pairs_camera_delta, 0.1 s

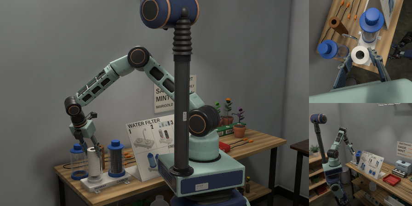R -291 231 1653, 20 78 59, 91 7 -40, 55. Base. Camera 777, -1 -97 -23

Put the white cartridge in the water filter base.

position x=+0 y=+5 z=+1 grip=-5
